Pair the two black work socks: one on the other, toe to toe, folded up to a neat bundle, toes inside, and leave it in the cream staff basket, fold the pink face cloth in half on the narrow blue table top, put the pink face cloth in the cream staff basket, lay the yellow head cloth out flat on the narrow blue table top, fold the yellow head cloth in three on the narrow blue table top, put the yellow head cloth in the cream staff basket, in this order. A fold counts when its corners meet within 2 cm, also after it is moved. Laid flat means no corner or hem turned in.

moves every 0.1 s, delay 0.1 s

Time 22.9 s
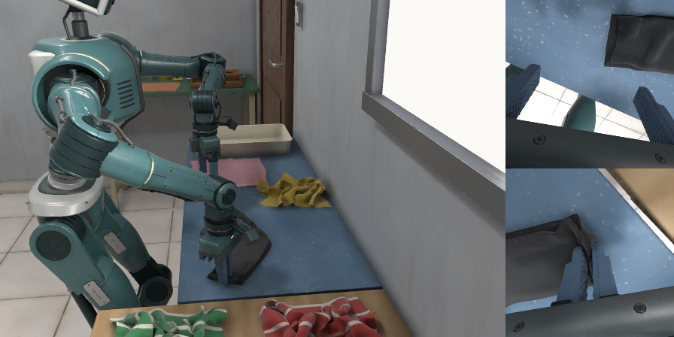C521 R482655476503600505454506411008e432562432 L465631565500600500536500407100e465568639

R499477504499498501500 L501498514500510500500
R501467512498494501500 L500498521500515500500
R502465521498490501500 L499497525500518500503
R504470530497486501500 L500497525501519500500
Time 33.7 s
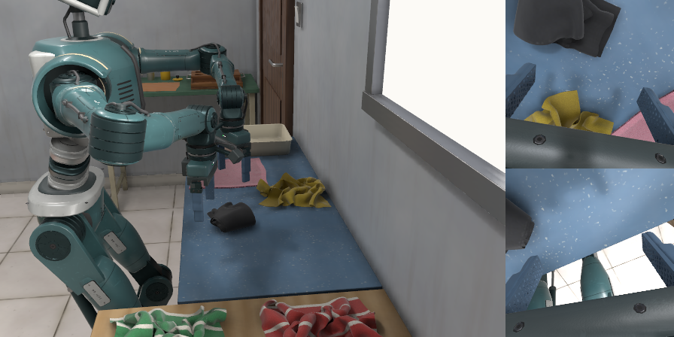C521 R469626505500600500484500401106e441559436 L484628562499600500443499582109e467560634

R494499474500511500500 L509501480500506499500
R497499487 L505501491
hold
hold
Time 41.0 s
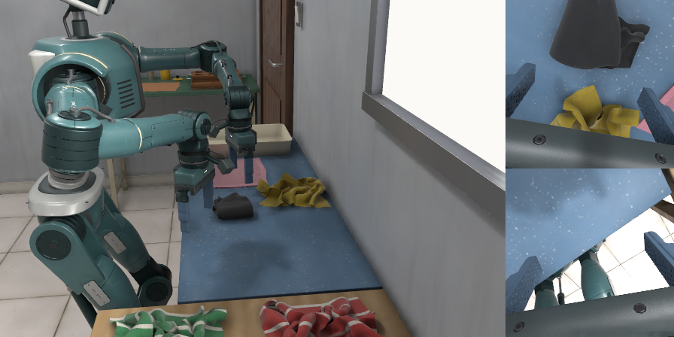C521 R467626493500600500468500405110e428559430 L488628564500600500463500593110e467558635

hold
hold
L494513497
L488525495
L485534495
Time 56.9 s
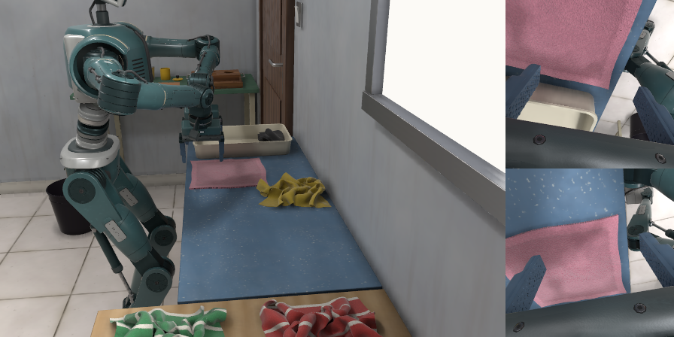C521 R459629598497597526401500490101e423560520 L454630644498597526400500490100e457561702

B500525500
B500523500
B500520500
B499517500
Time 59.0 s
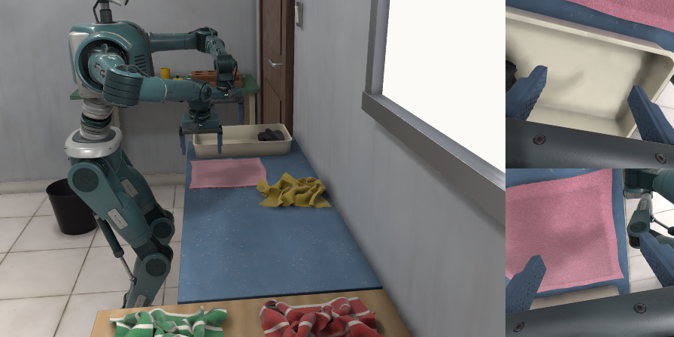C521 R457629615497597526401500490101e421560538 L474623681499599515400500490087e452558743

L539497533495499499496e493500522
L538500533495499499500e493501519
L538501534495500499497
L537502533496500499500
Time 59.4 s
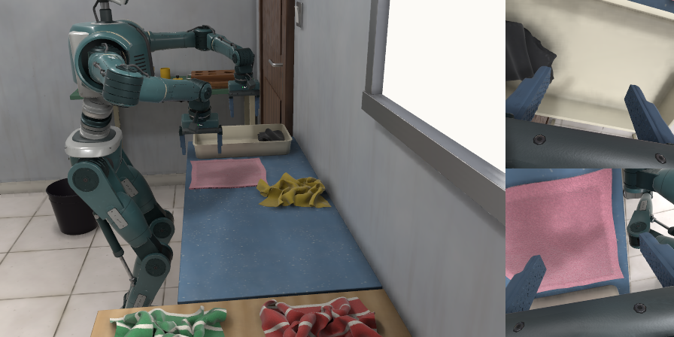C521 R457629615497597526401500490101e421560538 L490621695499600508401500489080e449557752

L535501531496500499500
L530502526496500499500
L523501520497500499500
L512500511
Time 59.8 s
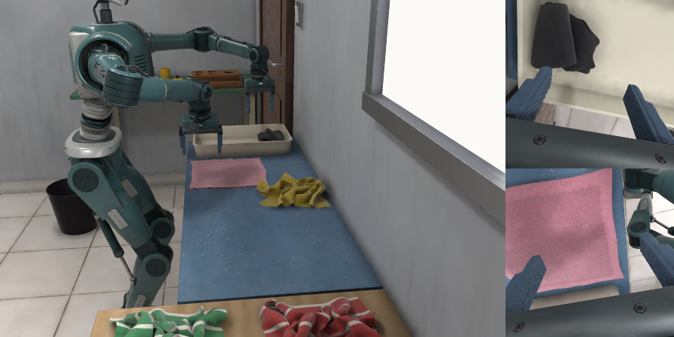C521 R457629615497597526401500490101e421560538 L504622708500600501401500489077e448559756

L504500503500500500497
hold
hold
hold
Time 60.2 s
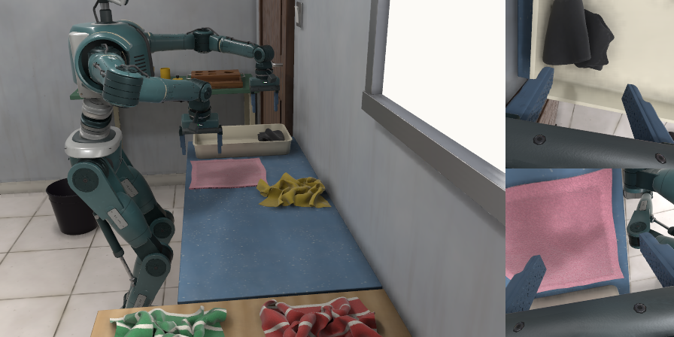C521 R457629615497597526401500490101e421560538 L507622710500600500401500489074e448560755

hold
L503511498504494500462
L507523496507489501500
L509531494509486502500
L509531495509486502500
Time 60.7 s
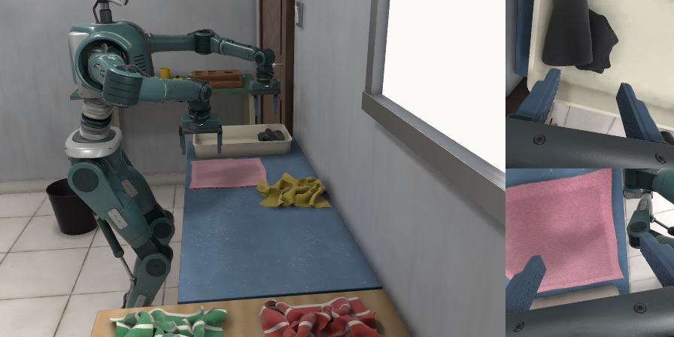C521 R457629615497597526401500490101e421560538 L509627709499600505402500482056e449562751

L506533495508488502500
L505534497506492501500e504516471
L503531499503496500500
L501525500
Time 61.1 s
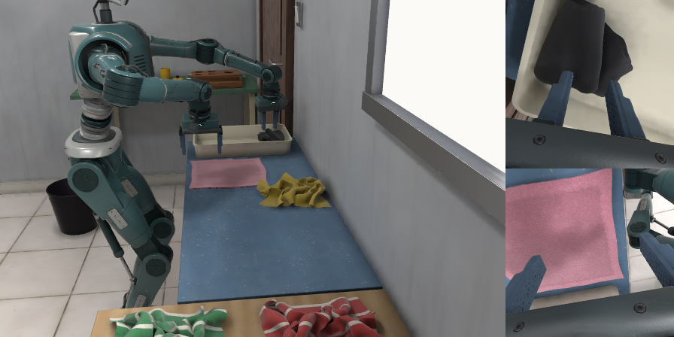C521 R457629615497597526401500490101e421560538 L512641707494599516406500465036e453569737

L498514499
L495505497500500500490
L494500497500500500490
L494500498500500500490
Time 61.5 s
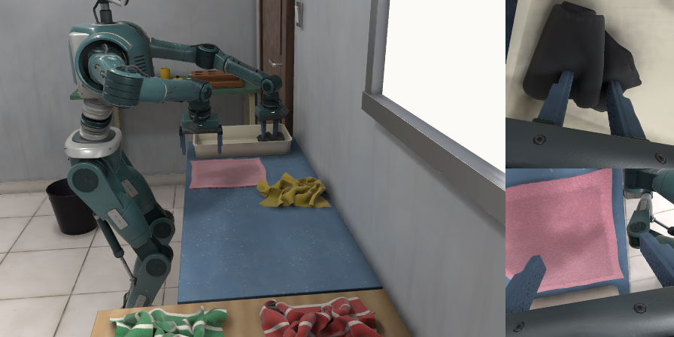C521 R457629615497597526401500490101e421560538 L511647707494598516407500464036e453572735

L494500499500500500490
L496500499500500500490
L498499499500500500491
L499499499500500500492
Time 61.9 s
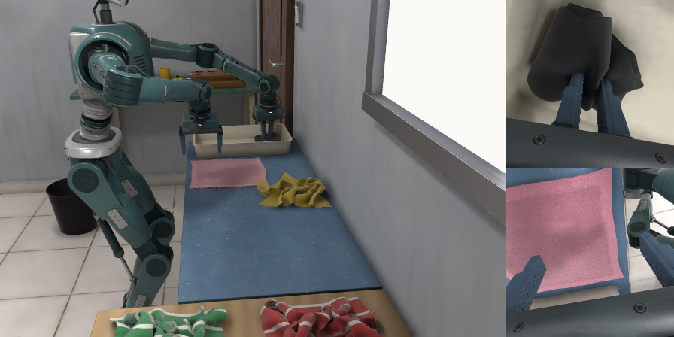C521 R457629615497597526401500490101e421560538 L509647706494598516407500464016e452572737

hold
hold
hold
hold
L500500500
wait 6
L502485501500501499500
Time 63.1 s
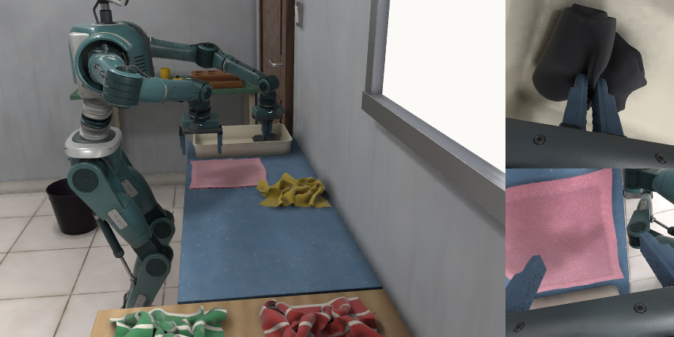C521 R457629615497597526401500490101e421560538 L508647706494598516407500464007e452572738

L504471502499503496500
L503462503499506491500
L499464502499509488500e493473533
L496470502499510487500
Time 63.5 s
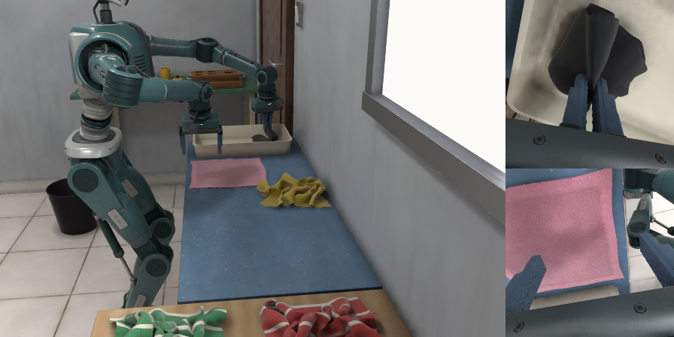C521 R457629615497597526401500490101e421560538 L509637707501599516405506468007e452566744

L494479501498509489500
L496490500498506493500
L499496500
L500500500500500500500
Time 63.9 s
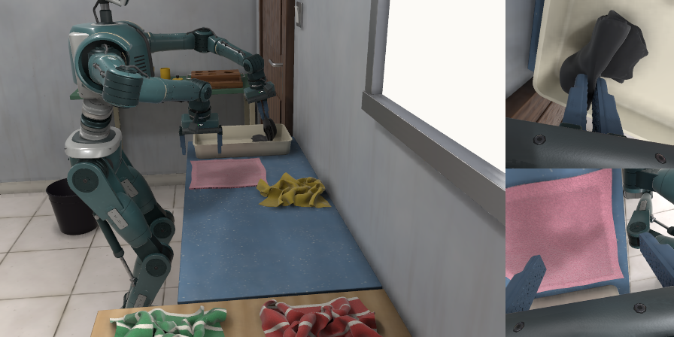C521 R457629615497597526401500490101e421560538 L508628707519597513404521479007e448559755

L500500500
hold
hold
L490502499501501495500
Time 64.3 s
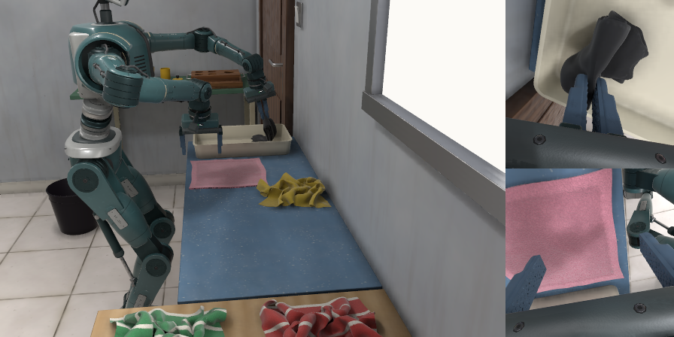C521 R457629615497597526401500490101e421560538 L508628707519597513404521479007e448559755

L479504498501502490500
L472508498501504486500
L471513498500505485500
L473520499499506485500
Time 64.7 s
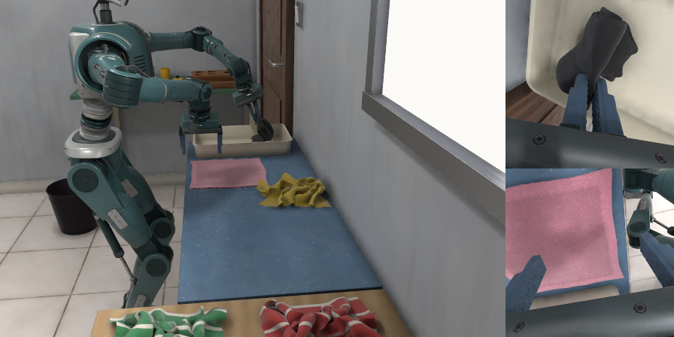C521 R457629615497597526401500490101e421560538 L499630707534593514408536484007e445559761

L476524499498506485500e489513517
L481528499498506486500e492517510
L486530499499505488500
L491529500499504490500
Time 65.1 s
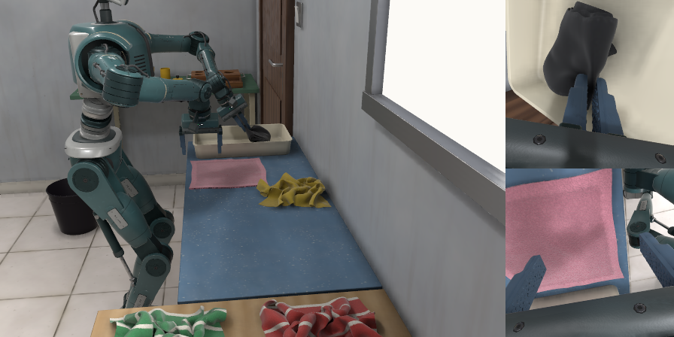C521 R457629615497597526401500490101e421560538 L490641706554584508417554490007e440564768

L495524500500502493513
L496516500500501496500
L496508499500500499522
L494503499499500505500
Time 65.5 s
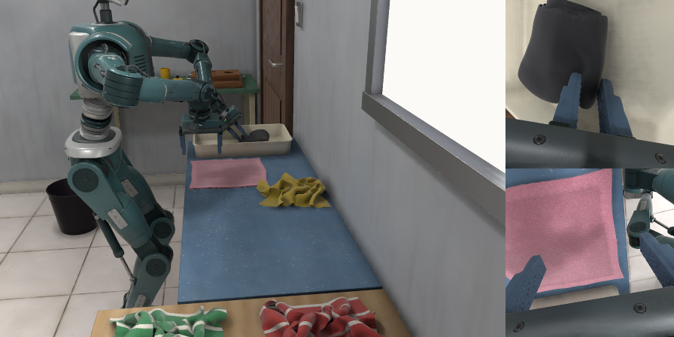C521 R457629615497597526401500490101e421560538 L488649706561579506422562492023e439572768

L492502499499500510506
L491500500499500513500
L490497500499500515504
L492489500499500514500
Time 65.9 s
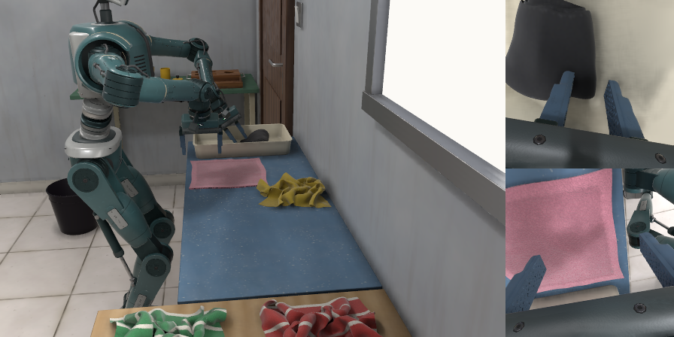C521 R457629615497597526401500490101e421560538 L484650706549587505414550491038e439571769

L495481500499500512511
L498473501499499513500e502475501
L502468502499499514517e502475500
L508467503499500515500e502479499
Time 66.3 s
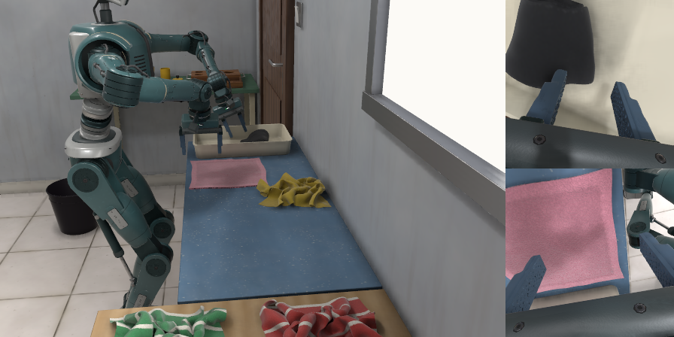C521 R457629615497597526401500490101e421560538 L482641706532595504406532489053e439563769

Re500499500 L513469505499500515522e502484497
L519471506498500514500e505485492
L521474507499500513518e507490489
L520478507499500511500
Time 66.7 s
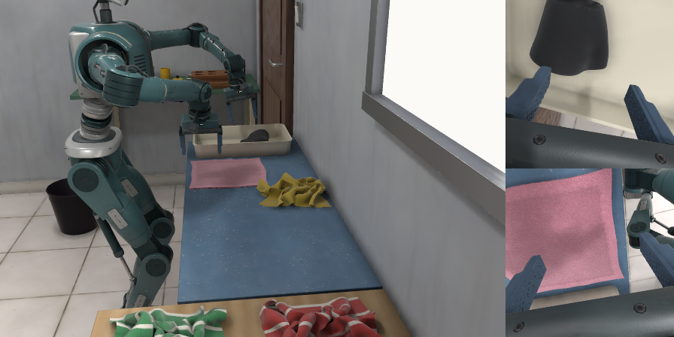C521 R457629615497597526401500490101e421560538 L488628708511599501401511489084e440556768

L515483506499500509500
L508491503
L503497501500500502500
L500500500
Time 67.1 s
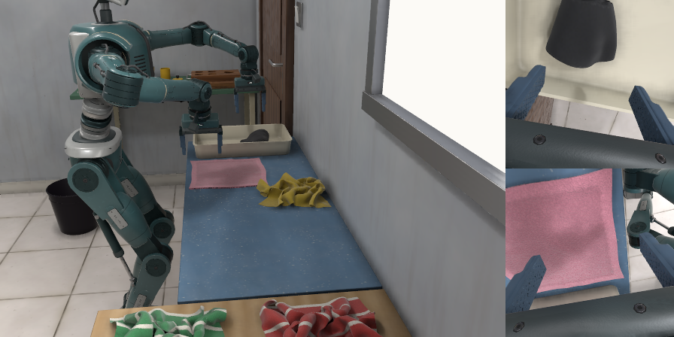C521 R457629615497597526401500490101e421560538 L493622710500600500401500490090e443554764

hold
L500502499500500499460
L502509497501500494460
L502517495501500489460
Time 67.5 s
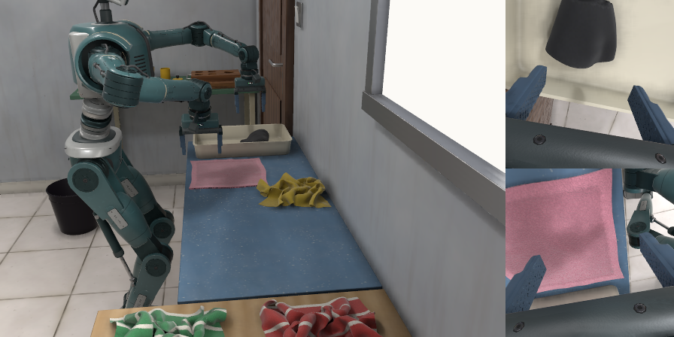C521 R457629615497597526401500490101e421560538 L494623710501600500401501490083e443554764

L503523493501500486461
L503525492501500485500
L503527492501500485500
L503529492501500486500e501511498
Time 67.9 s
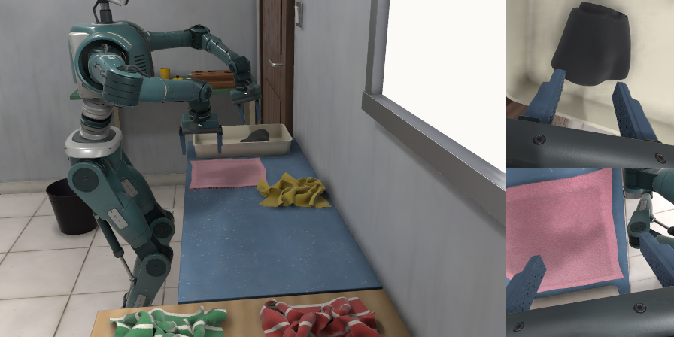C521 R457629615497597526401500490101e421560538 L495632707521598502403521490047e442557765

L502531494501500490500e503513494
L501532496501500494500e502515495
L500528498500500497500e502514495
L502522500e501513496
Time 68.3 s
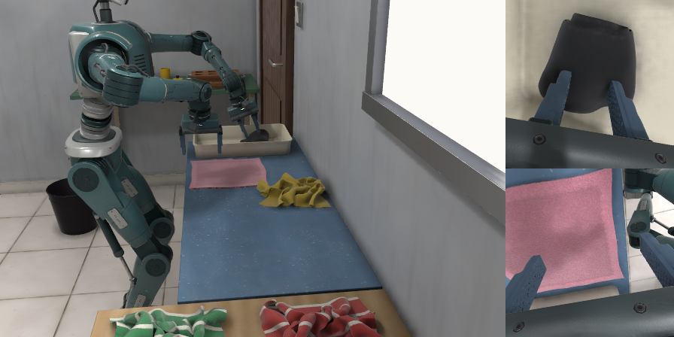C521 R457629615497597526401500490101e421560538 L496645705534594504406534490040e443563763

L509512501e502508495
L517504502
L522501502
L523500502
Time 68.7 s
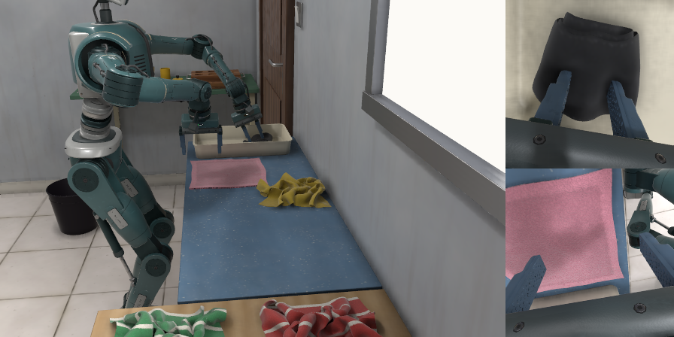C521 R457629615498597526401500490101e421560538 L501650705534594504407534490040e444566761

L522500503
L520498503500500500503
L512489500500500502500
L504476498500500504504
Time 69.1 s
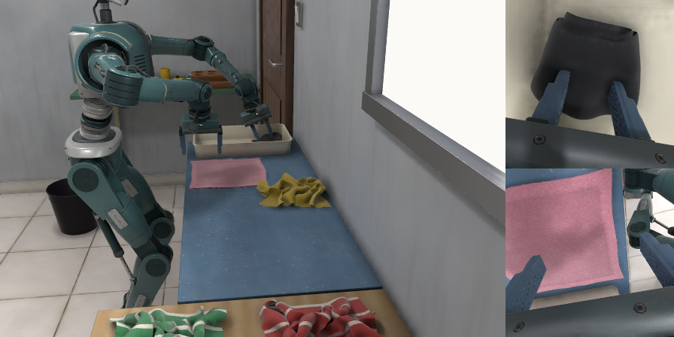C521 R457629615497597526401500490101e421560538 L509649706533594503406533490043e446568758

L497462498500500507500
L493455496500500509508e501474501
L485456488500500510500e502474496
L475464478502500510508e503479492
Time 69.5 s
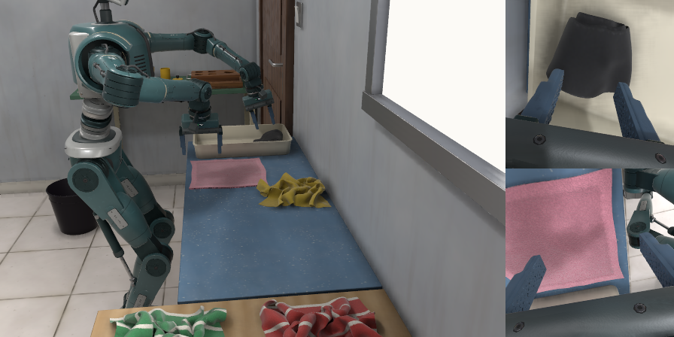C521 R457629615497597526401500490101e421560538 L507633705523597503403523490055e447560757

L466480471504500508500e506486485
L461495467505500506508e507491481
L458503466505500505500
L458504466505500505508
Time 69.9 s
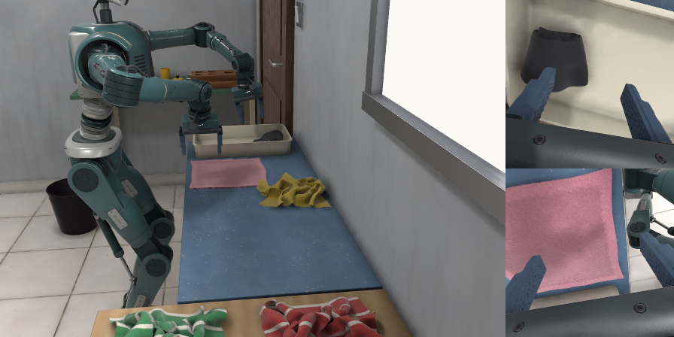C521 R457629615497597526401500490101e421560538 L493626692513599508401513491071e449554752

L459504465505500505500
L459504465505499505508
L458504465505499505500e507501466
L458504465505500505508e506502462
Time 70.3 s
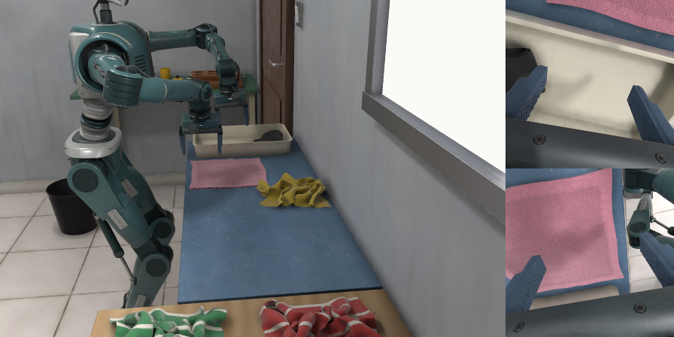C521 R457629615497597526401500490101e421560538 L476627678506599516401508491087e453554741

L458505465505500504500e504502460
L459505466505500504505
L464503470504500504500
L470502475503499503500
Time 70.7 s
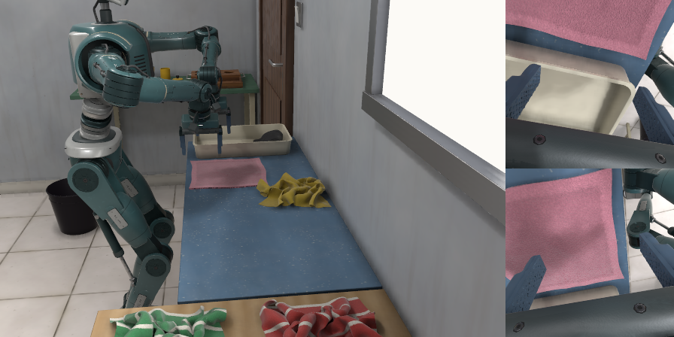C521 R457629615497597526401500490101e421560538 L459629663500597523400502492100e455555725

L482502485502499502500
L493501494
hold
hold
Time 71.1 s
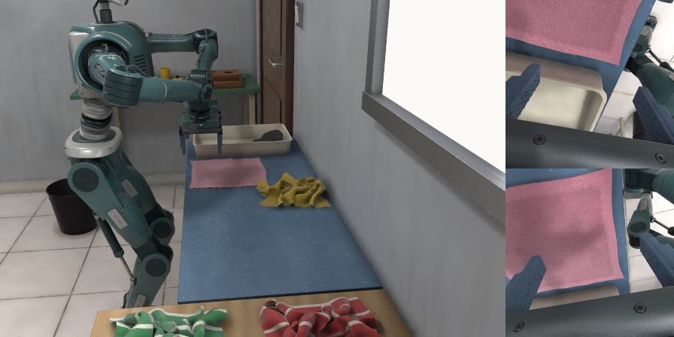C521 R457629615497597526401500490101e421560538 L453630658498597526400500491100e454557716

R496510497496499500496 L496510501496500500460
R492520495492499499500 L491520502492499499460
R489526494490499499496 L487527503489499499460
R489527493489499499496 L486527502489499499460
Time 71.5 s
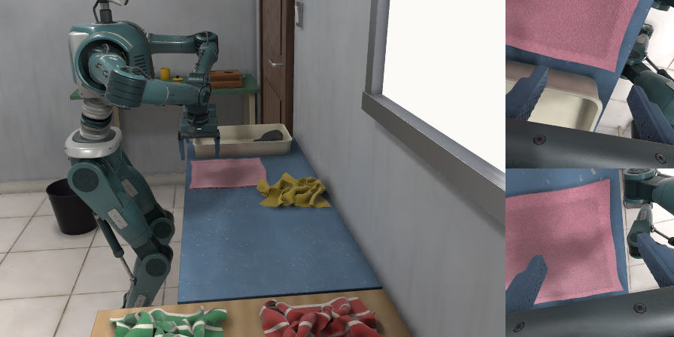C521 R455635613498598519401500489096e422561539 L450635658499598519401501490081e455559719

R489528493489499499500 L486528502489498500460
R491528494490499499496 L488528502490498499466e499514517
R493529495492499499500e514510508 L491529502492499499500
R494529496495499499496e513508509 L494529501495500500500
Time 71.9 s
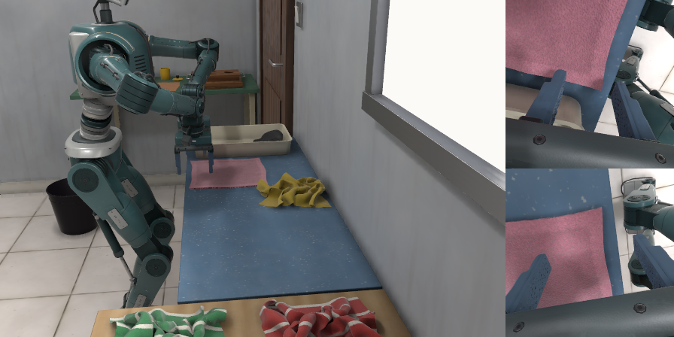C521 R451647611499600504401500487089e428565542 L445647659500600504401501487045e454566727

R497525498497499500500e510507506 L496526501497500500500
R499520499499500500496 L499520500
R502511500 L503511500
R504506500500500500496 L505507501500500500490
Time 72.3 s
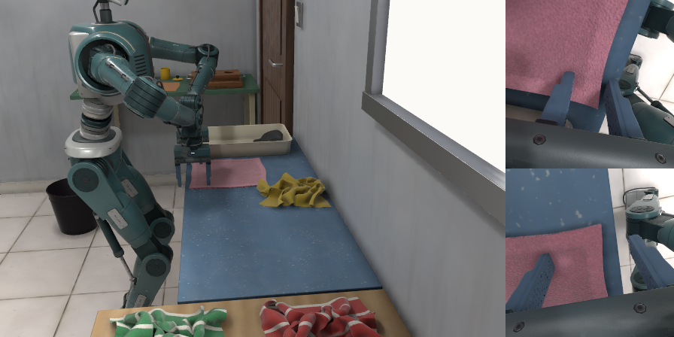C521 R450655610501600500401501487081e432568545 L443655659501600500401501487033e453572728

R507505501 L508507501
R506505501500500502496 L508507501500500501490
R507505500 L507507501500500502490
R506505500500500502496 L507507501500500501490
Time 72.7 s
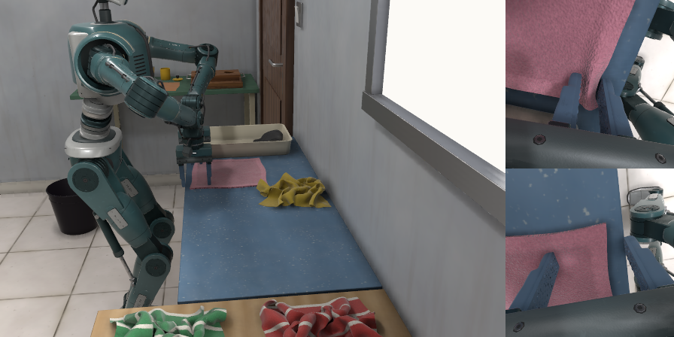C521 R452655610502600500401502487071e433569545 L446655659502600500401501487015e453572728

L504506501500500501494
R502504499500500502496
hold
R500504499500500503496 L501505501
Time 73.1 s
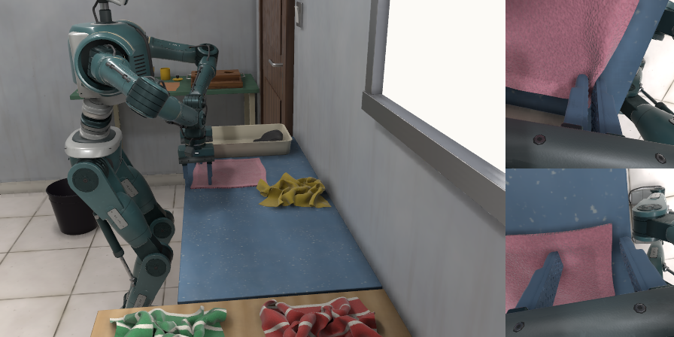C521 R454655611502600500401502487062e433569546 L447655660501600499401501487006e453572729

hold
R498504499500500502496 L501505501501500501490
hold
R497504498500500503496
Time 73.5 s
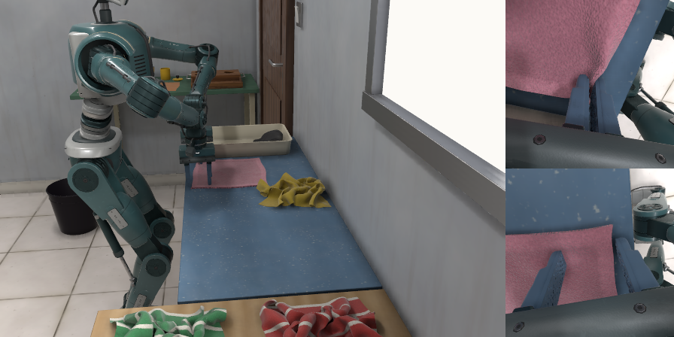C521 R454655611503600500401503487054e434569546 L447655660501600500401501487004e453572729

hold
R498504499499500503496
hold
R497504499500500502496
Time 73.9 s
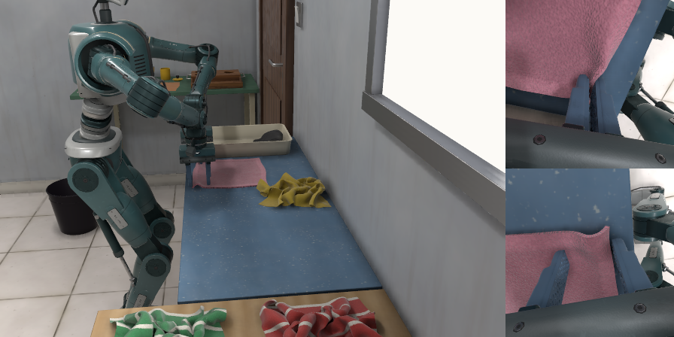C521 R454655611502600500401502486047e434569546 L447655660501600500401501487004e453572729

hold
R497504499500500502496
R497502499
R497495499500500503504
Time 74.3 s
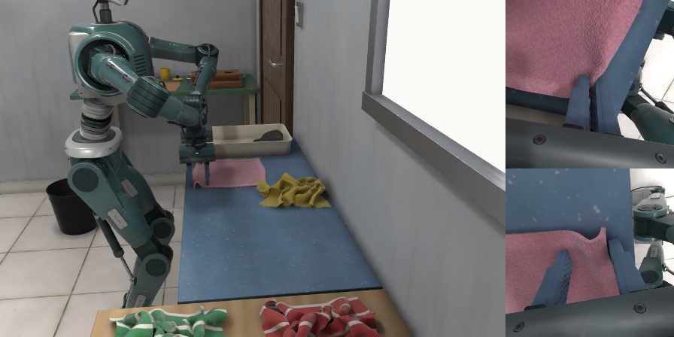C521 R454655611502600500401502486040e433569546 L447655660501600500401501487004e453572729

R497486499500500502492
R492481498
R486483498500500501492
R490495499
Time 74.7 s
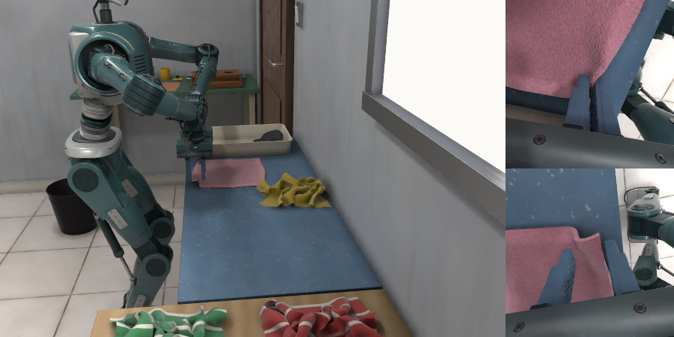C521 R451650610500600500401500486032e431567544 L447655660501600500401501487004e453572729

R497506500
R501514500
R501516500
R501516500
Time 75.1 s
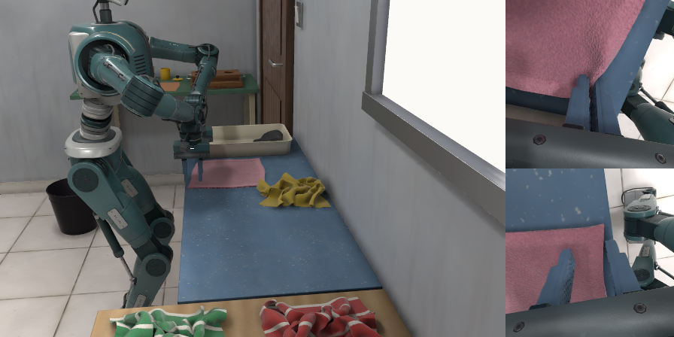C521 R450652610500600500401500486034e431567544 L447655660501600500401501487004e453572729

R501513500
R503508500
R505506500500500500490
R508506500
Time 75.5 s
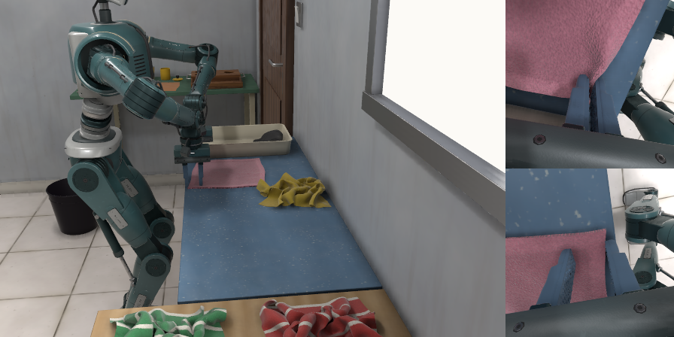C521 R450655610500600500401500486033e432569545 L447655660501600500401501487004e453572729

R508506500500500500490
R507506500500500501490e506500504
R507505500500500501490e507499505
R504505500500500501493
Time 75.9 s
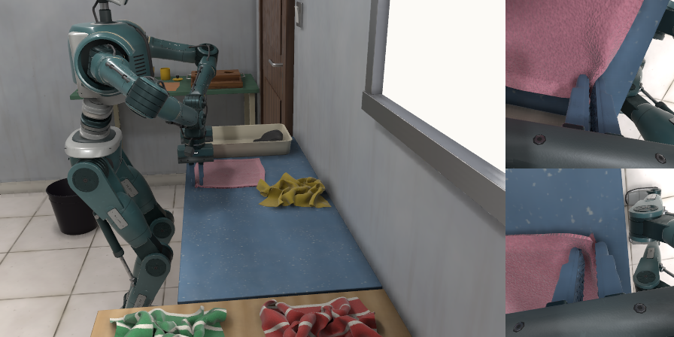C521 R453655610500600500401500486011e433569545 L447655660501600500401501487004e453572729

R502504500500500500495
R500504499
hold
hold
R502490499500500501490 L502491501500500501500
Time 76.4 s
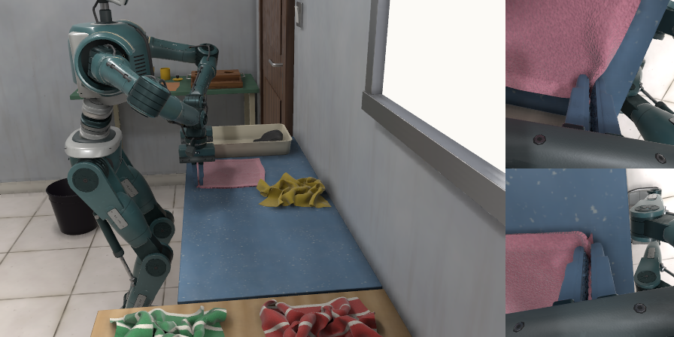C521 R454655611501600500401500486005e434568546 L447655660501600500401501487004e453572729

R505476499 L506477501500500502500
R516467501500501503500 L517467501500500503500
R526466502499501505500 L527465502500500505500
R535473503499500506500 L538472503499500506500
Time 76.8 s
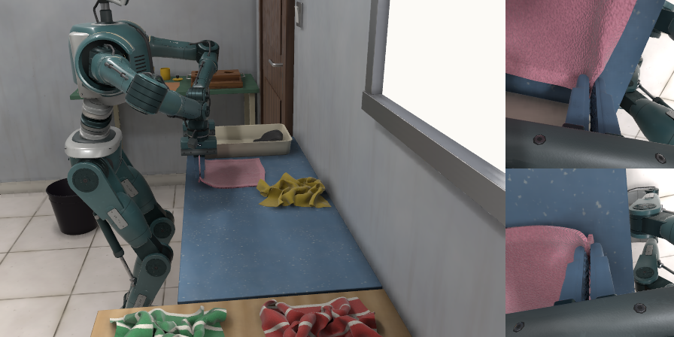C521 R457647610499600500401499487004e433565545 L450647660499600500401499487004e454568731

R540481503499500507500 L543481503499501507500
R543489503499501508500 L545489503499501507500
R544496503499501508500e528497524 L546495503500501507500
R544504503499501507500e528500527 L547502504500501507500
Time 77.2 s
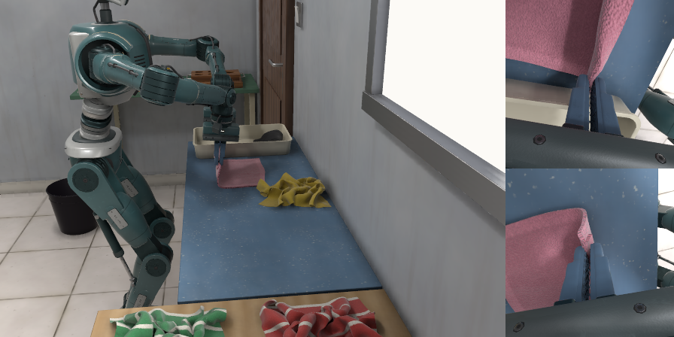C521 R473638612488599498401488488004e442562551 L467638661488599498401488488004e454565732

R543510502499501507500e527506530 L545509504499501507500
R539519502499501506500e525512531 L541520504499501506500
R532528502499500505500e522515531 L535528503500500505500
R520532501500500503500 L522531502501500503500
